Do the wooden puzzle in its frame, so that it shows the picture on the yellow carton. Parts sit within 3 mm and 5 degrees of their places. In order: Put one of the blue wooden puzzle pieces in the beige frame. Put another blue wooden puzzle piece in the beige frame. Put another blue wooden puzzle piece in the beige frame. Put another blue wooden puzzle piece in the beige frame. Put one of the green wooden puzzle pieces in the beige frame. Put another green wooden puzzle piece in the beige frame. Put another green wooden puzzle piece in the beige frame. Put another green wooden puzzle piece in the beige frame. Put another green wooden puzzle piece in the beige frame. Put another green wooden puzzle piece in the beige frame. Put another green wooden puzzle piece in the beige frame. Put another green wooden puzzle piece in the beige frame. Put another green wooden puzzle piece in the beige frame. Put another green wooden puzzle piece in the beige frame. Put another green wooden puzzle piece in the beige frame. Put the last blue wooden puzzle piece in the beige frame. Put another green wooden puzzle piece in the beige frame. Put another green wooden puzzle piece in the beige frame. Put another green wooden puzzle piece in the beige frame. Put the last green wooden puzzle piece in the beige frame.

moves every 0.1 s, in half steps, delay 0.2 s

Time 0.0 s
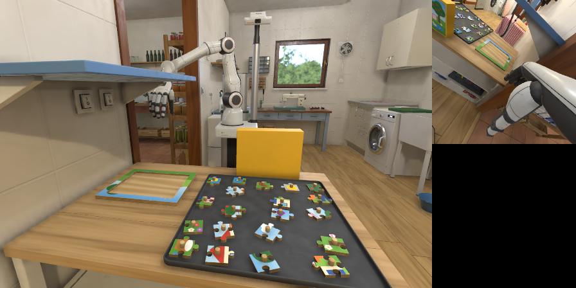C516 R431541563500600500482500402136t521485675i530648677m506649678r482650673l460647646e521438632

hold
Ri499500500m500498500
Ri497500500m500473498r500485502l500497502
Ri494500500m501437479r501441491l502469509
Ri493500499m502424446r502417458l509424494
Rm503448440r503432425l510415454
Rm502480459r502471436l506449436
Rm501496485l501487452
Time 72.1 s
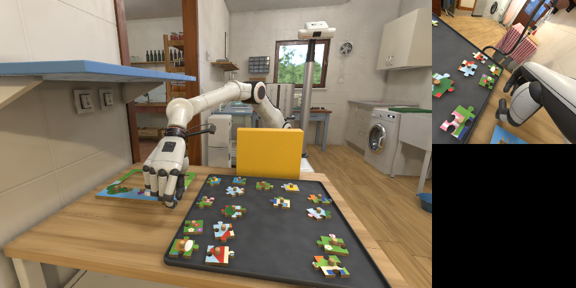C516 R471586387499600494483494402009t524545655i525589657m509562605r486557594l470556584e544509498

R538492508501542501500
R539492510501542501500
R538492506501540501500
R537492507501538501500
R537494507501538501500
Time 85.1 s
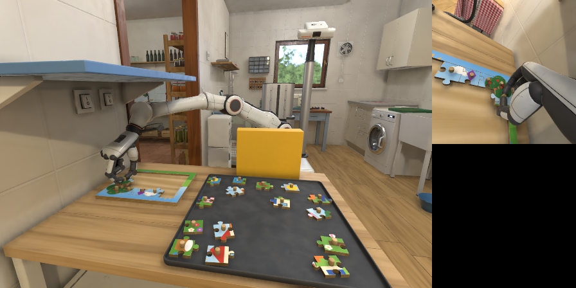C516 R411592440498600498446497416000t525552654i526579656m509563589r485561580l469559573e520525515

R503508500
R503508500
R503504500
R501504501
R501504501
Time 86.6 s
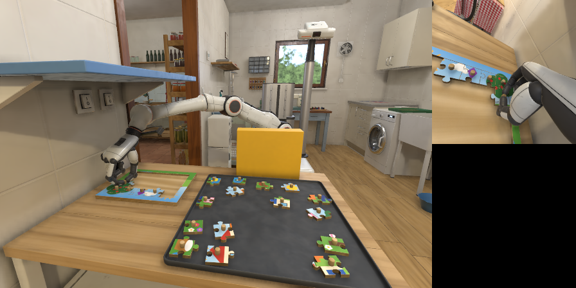C516 R411595440499600498446498416000t525551654i526579656m509563589r485561580l469559573e520525514

hold
R500498500
hold
R501498501500498500500
hold
hold
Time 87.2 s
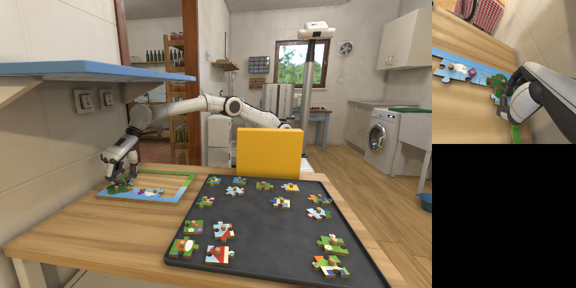C516 R411595439499600498446498416000t525551654i526579656m509563589r485561580l469559573e520526514

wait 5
Rt500504499i500497499
Rt500499500i500499500
R503496503499500501500i500501500
R503496503t500499500i500502500
R503494503499500501500t500498500i500502500
R503490500t500497500i499503500
R504476502499500501500t500493500i499508500m500499506r500500504l501498503
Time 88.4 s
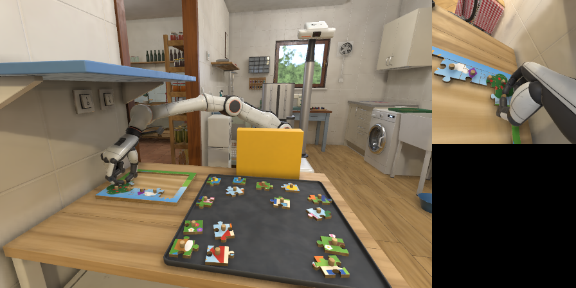C516 R411595440498600498447497416001t524550654i526580657m509563589r485561580l469559573e520525515

R506460497t500496500m500498510r500498505l501496505
R519452471499500501500m500498510r500497510l501498507
R536458439m500500508l500499504
R555470419500502500500m500500503r500501505l501500503
R562484417m500500503r500500503l501500502
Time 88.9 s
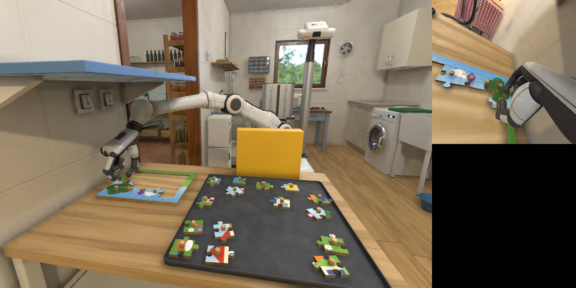C516 R413588437498600496447495416010t524544654i525589657m509561599r486558586l469556578e522523514

R565490420m500500503r500500503l501500502
R571494423l500500503
R576492426r500499502
R580494431l501500502
R586494437500502500500
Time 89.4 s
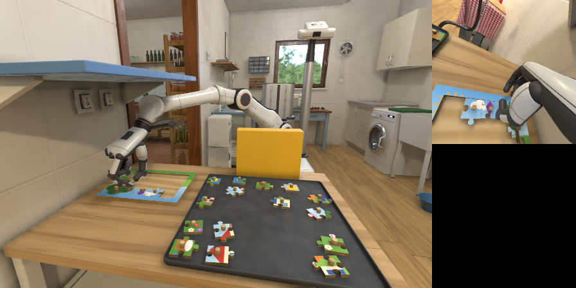C516 R429584415498600496446496416010t524544654i525589657m509561605r486558593l469556582e531516506

R590496441
R590494447
R590496450
R592498452
R599500454500502500500
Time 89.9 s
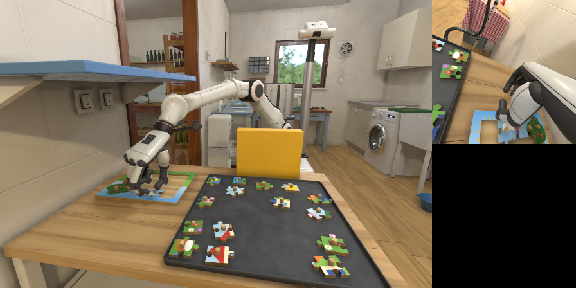C516 R453583398497600497445496417010t524544654i525589657m509561605r486557594l470556584e544507501

R601498458
R599498463
R598500464
R600500464
R600500467
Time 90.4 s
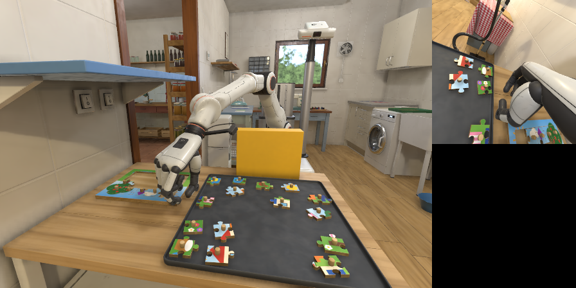C516 R479583386497600496444495417010t524544654i525589657m509561605r486557594l470556584e557499500

R602500468499502499500
R600502470
R602502468
R600502470
R600500470
